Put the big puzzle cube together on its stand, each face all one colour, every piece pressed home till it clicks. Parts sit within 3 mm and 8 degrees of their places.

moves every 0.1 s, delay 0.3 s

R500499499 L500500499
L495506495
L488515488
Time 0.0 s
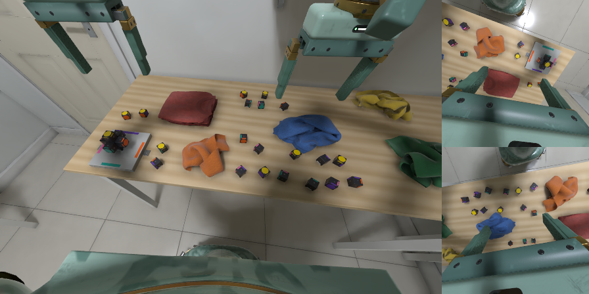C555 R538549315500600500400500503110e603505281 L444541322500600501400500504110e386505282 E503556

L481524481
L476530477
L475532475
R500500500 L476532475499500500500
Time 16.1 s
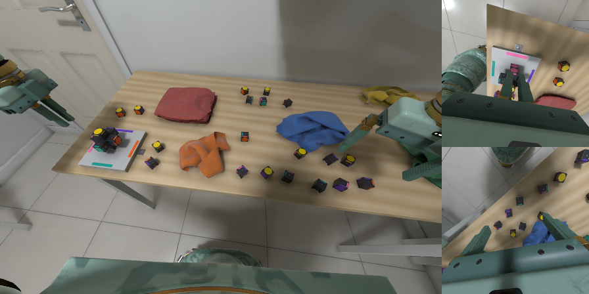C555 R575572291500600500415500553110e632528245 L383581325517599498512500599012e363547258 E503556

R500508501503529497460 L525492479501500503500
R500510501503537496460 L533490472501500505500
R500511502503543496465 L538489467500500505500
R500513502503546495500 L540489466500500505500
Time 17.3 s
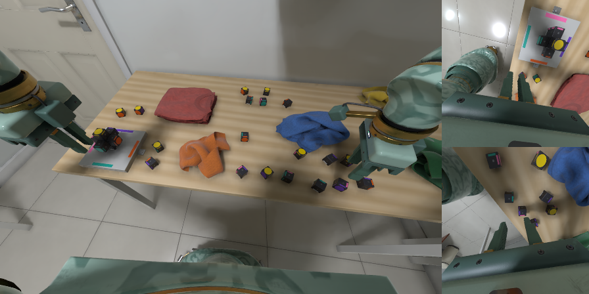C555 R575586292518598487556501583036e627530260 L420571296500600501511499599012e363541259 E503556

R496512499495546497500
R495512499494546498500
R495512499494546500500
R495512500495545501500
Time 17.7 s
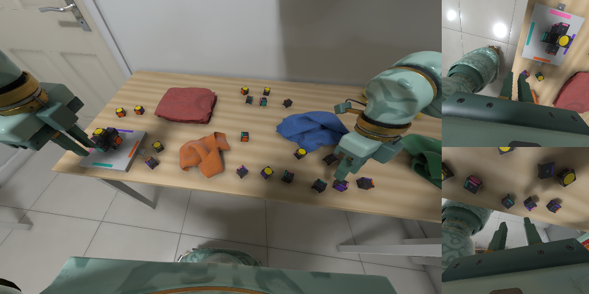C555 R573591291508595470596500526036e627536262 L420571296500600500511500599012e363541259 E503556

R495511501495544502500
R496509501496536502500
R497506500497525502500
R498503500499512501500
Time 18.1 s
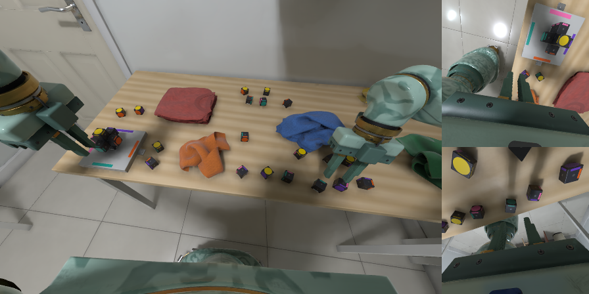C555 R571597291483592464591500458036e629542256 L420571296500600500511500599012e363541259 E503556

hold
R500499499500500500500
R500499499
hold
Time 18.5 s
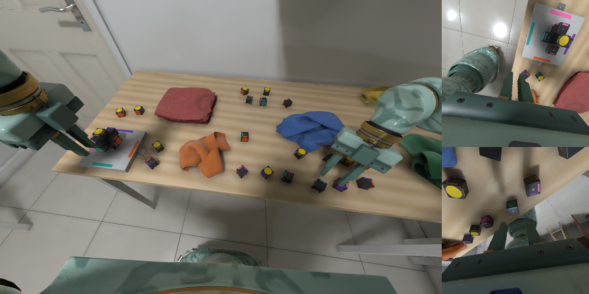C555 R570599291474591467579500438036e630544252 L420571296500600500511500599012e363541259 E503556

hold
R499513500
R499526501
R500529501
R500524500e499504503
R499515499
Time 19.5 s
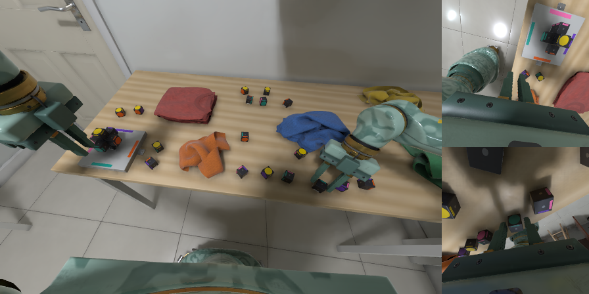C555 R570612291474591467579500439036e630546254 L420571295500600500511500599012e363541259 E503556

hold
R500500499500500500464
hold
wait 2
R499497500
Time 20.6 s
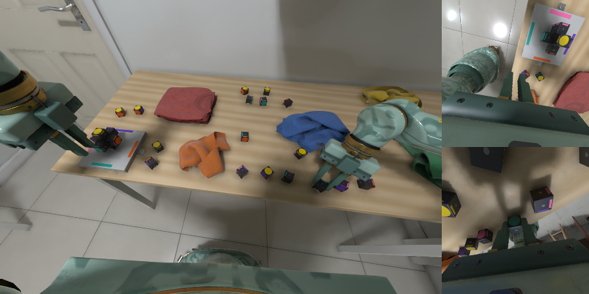C555 R569607292475591466581500441026e629545256 L420571295500600500511500599012e363541259 E503556

R467485518500450500500
R466487519501450500500
R466487520501450500500
R465487521500449500500
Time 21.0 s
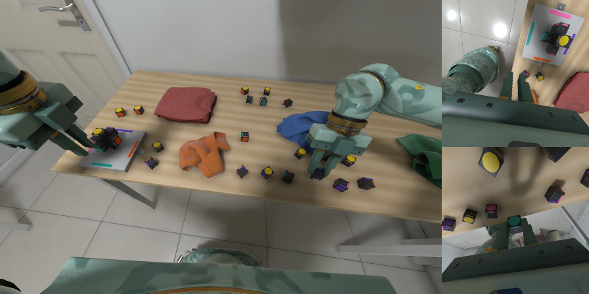C555 R558596297500590457600500500026e614539280 L420571295500600500511500599012e363541259 E503556

R464488522500449501500
R464488522500449501500
R464487523501450501500
R462487523501450501500
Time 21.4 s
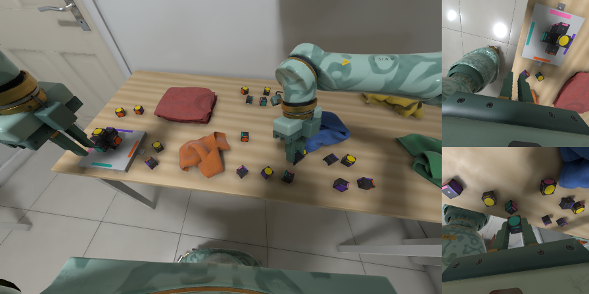C555 R542590306530590470571500570026e589526296 L420571295500600500511500599012e363541259 E503556

R461488523500450501500
R460487524500449501500
R461488523500451501500
R468490518500461501500
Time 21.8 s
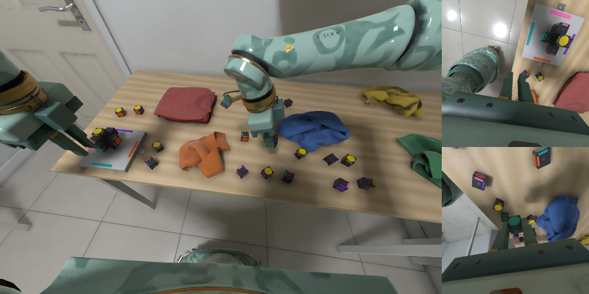C555 R525585316543590499502500600026e569514300 L420571295500600500511500599012e363541259 E503556

R478493512501474501500
R489496506501486501500
hold
hold
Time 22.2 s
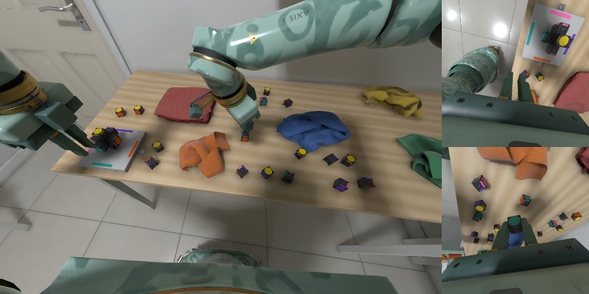C555 R510580325534591525441500581026e560509299 L420571295500600500511500599012e363541259 E503556

hold
R500500499
B501501506
B502503517
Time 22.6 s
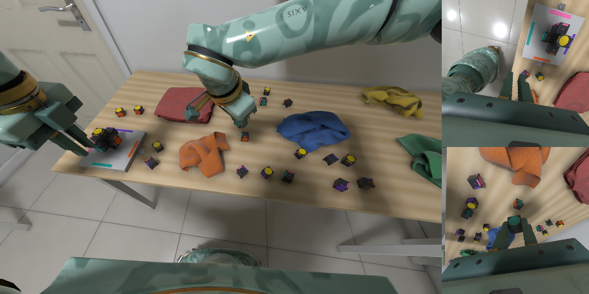C555 R508579326532591528435500576026e560509299 L420571295500600500511500599012e363541259 E503556

B502504528
B503506539
B504508550
B505510558
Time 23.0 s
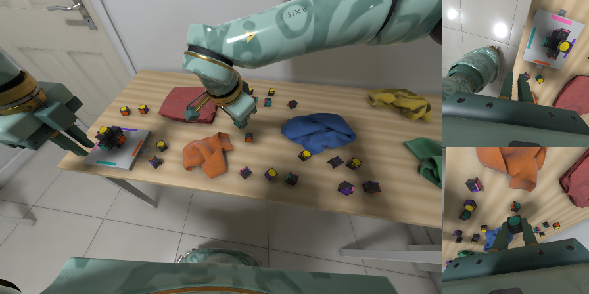C555 R508580326532591528435500576026e562509298 L420571295500600500511500599012e364541261 E503556

B506510564
B506511569
B506512574
B506512575
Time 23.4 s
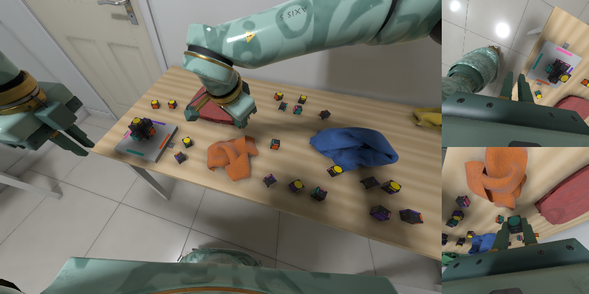C555 R508580326532591528435500576026e560509299 L420571295500600500511500599012e363541259 E503556

B506512575
B506512573
B506511569
B506510563
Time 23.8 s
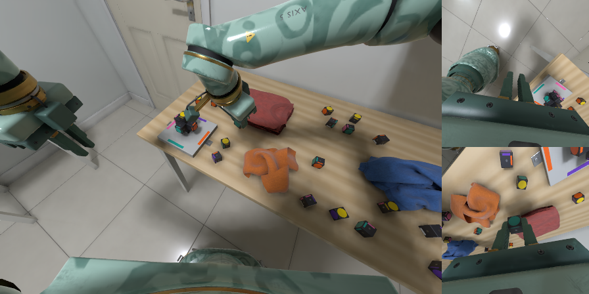C555 R508580326532591528435500576026e560509299 L420571295500600500511500599012e363541259 E503556

B505509556
B504508548
B504506538
B503504527
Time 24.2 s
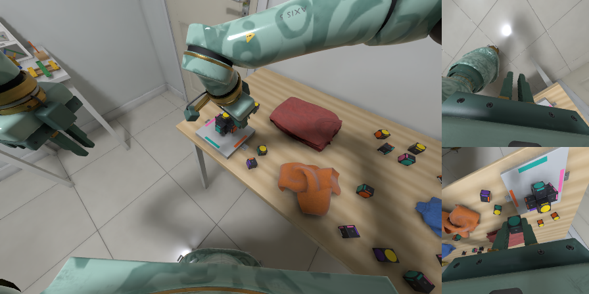C555 R508580326532591528435500576026e560509299 L420571295500600500511500599012e363541259 E503556

B501503516
hold
hold
hold
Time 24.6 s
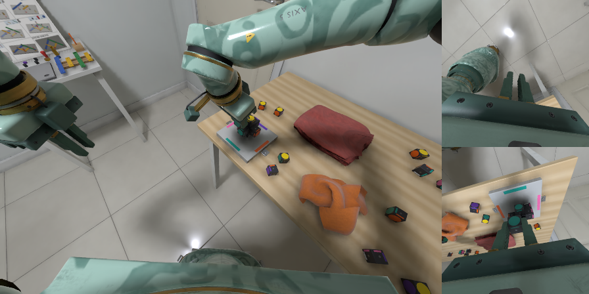C555 R508580326532591528435500576026e560509299 L420571295500600500511500599012e363541259 E503556

hold
hold
hold
hold
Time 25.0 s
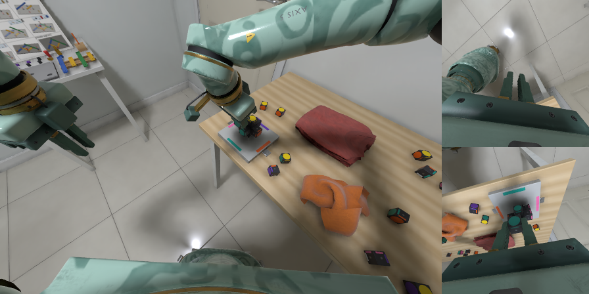C555 R508580326532591528435500576026e560509299 L420571295500600500511500599012e363541259 E503556

R499514499
R497529498
R496539498
R497542498
R498536498
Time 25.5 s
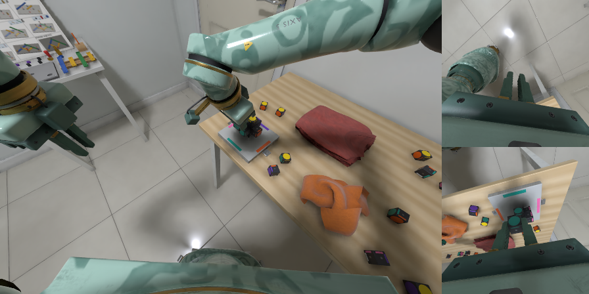C555 R508586326532591528435500576026e559513301 L420571295500600500511500599012e363541259 E503556

R499524498
R500511499
hold
hold
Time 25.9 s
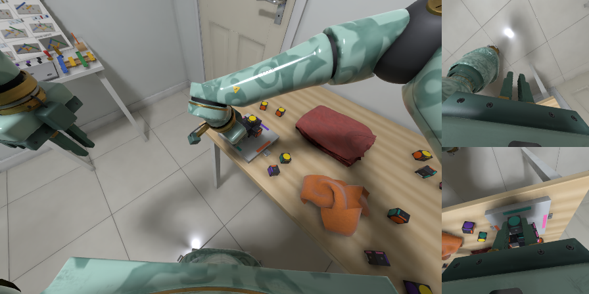C555 R507601325532590528435500576026e556522303 L420571295500600500511500599012e363541259 E503556

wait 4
R500499499
hold
hold
R504499507499500500500
R507500514499499499500
R505506510
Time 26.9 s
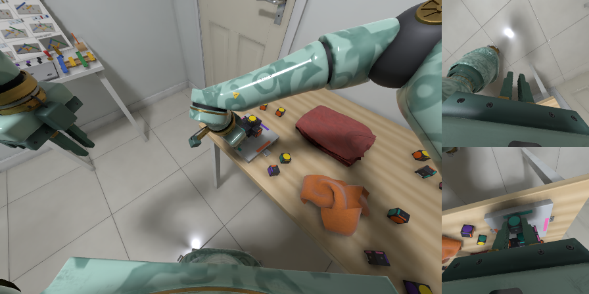C555 R507602325532591528435499576026e556523303 L420571295500600500511500599012e363541259 E503556

R502511503500500500500
R500509500
R500504500
R501501500
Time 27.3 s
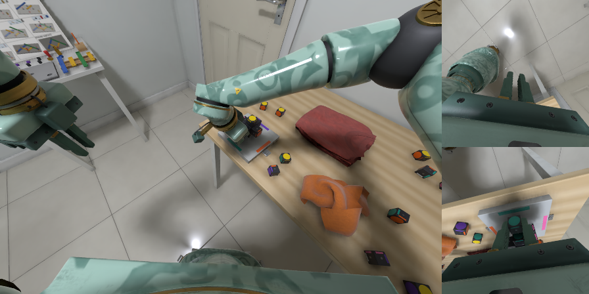C555 R508604329533591527434501575026e557525303 L420571295500600500511500599012e363541259 E503556

hold
hold
hold
R500500499500500500510
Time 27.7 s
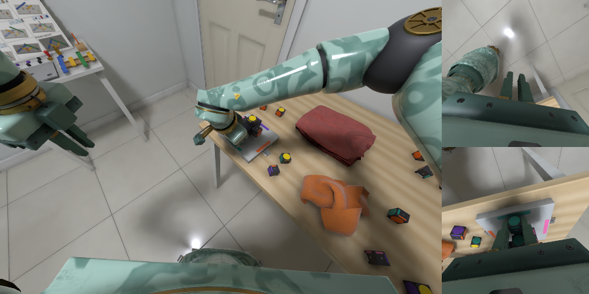C555 R509606329532591527435501576026e557525304 L420571295500600500511500599012e363541259 E503556

hold
hold
hold
R494500495495500506500
R484501487487500517500
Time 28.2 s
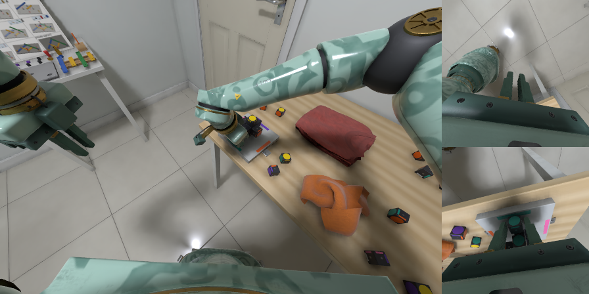C555 R509606329532591527435501576036e557526304 L420571295500600500511500599012e363541259 E503556

R484500487486500519500
R493499493
hold
R499499499
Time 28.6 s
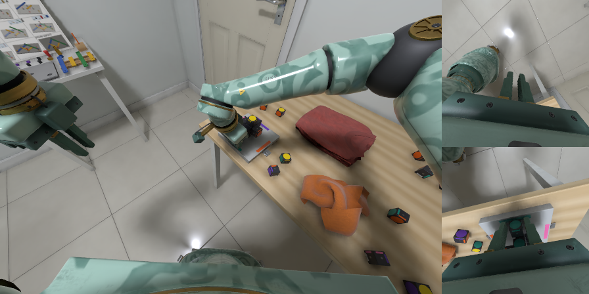C555 R505607326518597515435500576036e564530304 L420571295500600500511500599012e363541259 E503556

hold
R500500499500500500476
hold
hold
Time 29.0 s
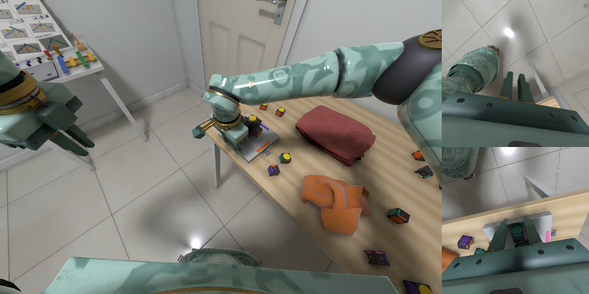C555 R503607325514598512435500576036e565531304 L420571295500600500511500599012e363541259 E503556

R500499500
R502499501
R504499502
R507500504e508503499
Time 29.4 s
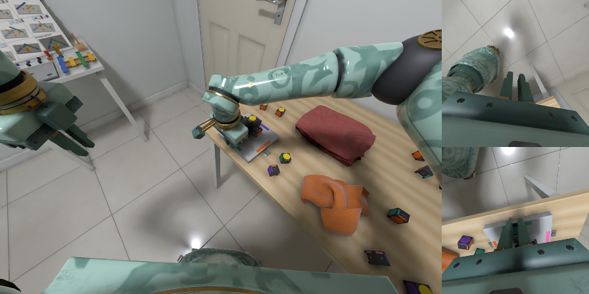C555 R503607325514598512435500576012e565531304 L420571295500600500511500599012e363541259 E503556

R510500507
R512500510
R513500511
R512499510
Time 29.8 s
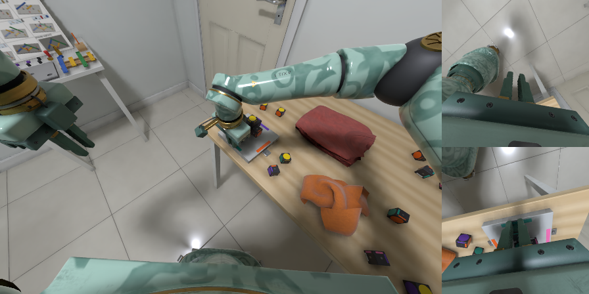C555 R507607328514598512434500576012e567531304 L420571295500600500511500599012e363541259 E503556

R510499508
R508499506
R508500507
R508501507
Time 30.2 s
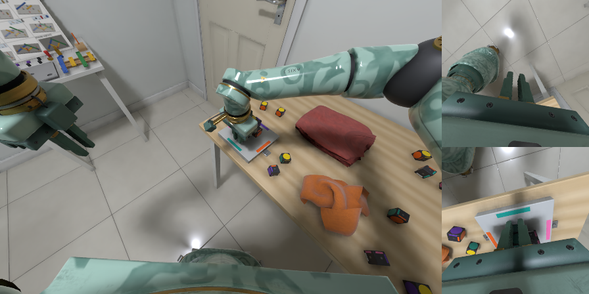C555 R511607331513599511434500575012e571531303 L420571295500600500511500599012e363541259 E503556

R508501507501501499500
R504500503
R496499497
R490492492
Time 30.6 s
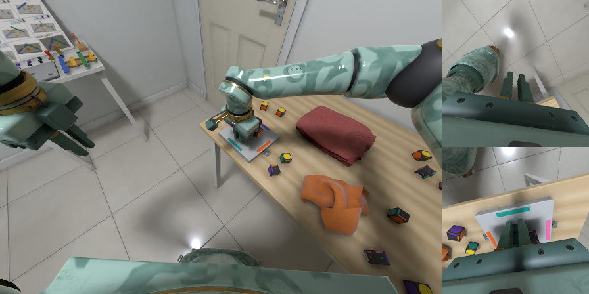C555 R511607331512599510434501575012e572532303 L420571295500600500511500599012e364541260 E503556

R488478489
R491468492
R497465497
R500464499
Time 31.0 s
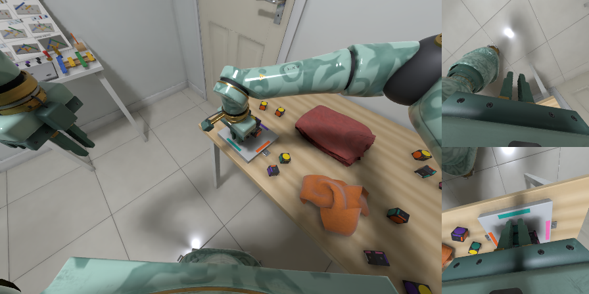C555 R507602328513599511435500576012e568528303 L420571295500600500511500599012e363541259 E503556

R500463499
R500471499
R500484499
hold
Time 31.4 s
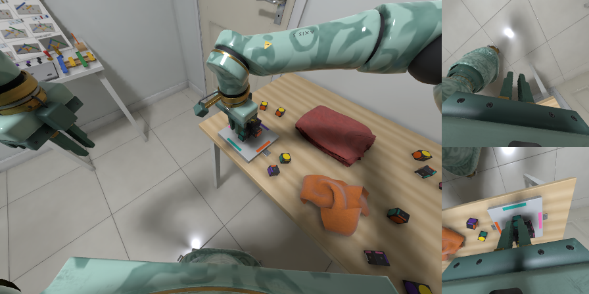C555 R506586327513598511435500576012e569518301 L420571295500600500511500599012e363541259 E503556

R500499500
hold
hold
hold
R504509502
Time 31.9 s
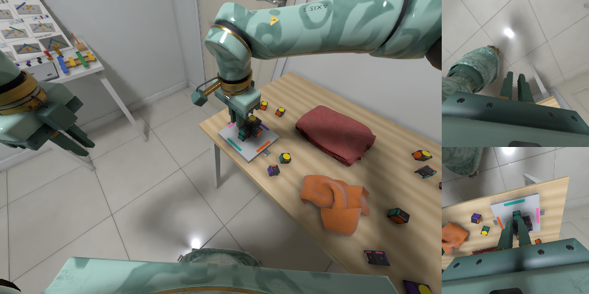C555 R506582327513598511435500576012e569516301 L420571295500600500511500599012e363541259 E503556

R506518505
R505522503
R501523501
R500523499
R500522500
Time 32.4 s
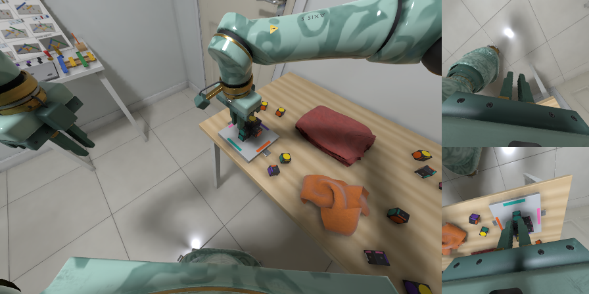C555 R508587329513598511435500576012e570520301 L420571295500600500511500599012e363541259 E503556

R500523500
R500523500e500518503
R501520500
R503516502
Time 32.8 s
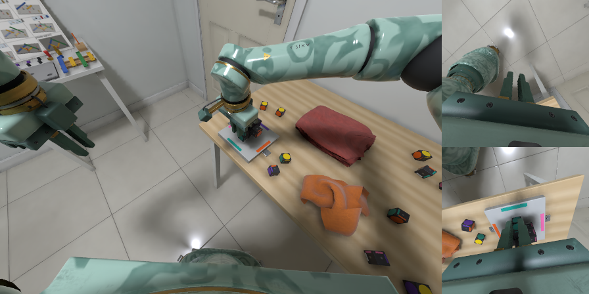C555 R508598329513598511435500576012e569526303 L420571295500600500511500599012e363541259 E503556

R505509503
R506503504
R508500506
R509499506
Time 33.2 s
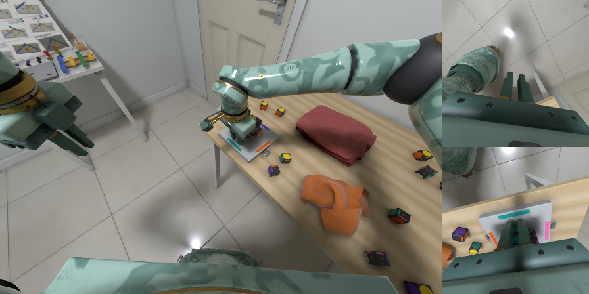C555 R509606330513598511435500576012e569531303 L420570295500600500511500599012e363541259 E503556

R509499507
R509500508
hold
R507500506
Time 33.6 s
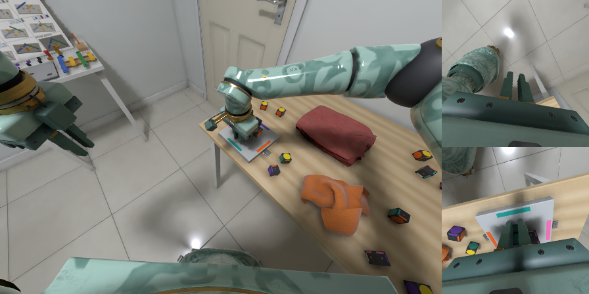C555 R511606331513599510434501575012e572531303 L420571295500600500511500599012e364541259 E503556

R500499501
R493496495
R489485490
R489472490
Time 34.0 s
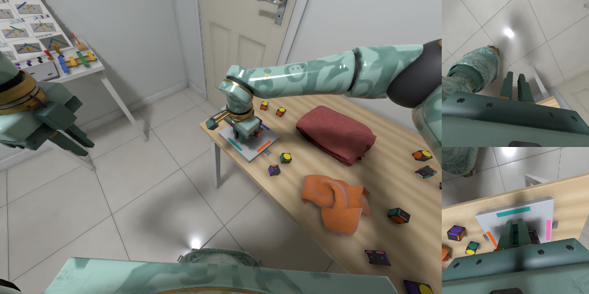C555 R511606331512599510434501575012e571531303 L420571295500600500511500599012e364541260 E503556

R493466494
R498464498
R500464499
R501465499
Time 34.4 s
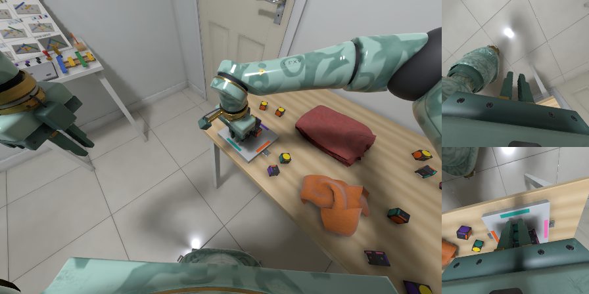C555 R507598328513598511435500576012e568524303 L420571295500600500511500599012e363541259 E503556

R501477499
R500490500
hold
hold
